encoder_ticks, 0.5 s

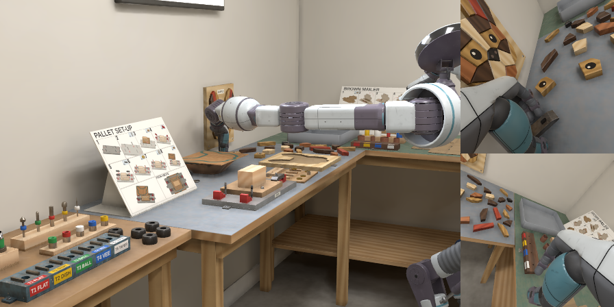R joints -27 98 89 135 81 -83 53, 568 -333 224, -1 0 -100, 100 -1 -1, 14, tips 22 34 153, 23 82 155, 8 55 93. L joints 122 39 -86 35 113 -62 -48, 1008 472 20, 0 0 -100, -81 59 0, 41, tips 21 -28 153, 33 -88 154, 9 -88 154. Torso joints 287. Base. Camera -1341 2061 555, 81 -56 -18, -57 -82 -1
1740,3158,3057,3582,2973,1100,2654,14,22,34,153,23,82,155,8,55,93,3440,2495,1070,2443,3338,1346,1503,41,21,-28,153,33,-88,154,9,-88,154,287,0,0,2048

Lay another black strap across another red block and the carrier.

1740,3159,3056,3582,2973,1100,2654,14,22,34,153,23,82,154,8,55,92,3438,2491,1072,2436,3339,1344,1496,16,21,-44,153,33,-85,155,9,-76,154,287,0,0,2048
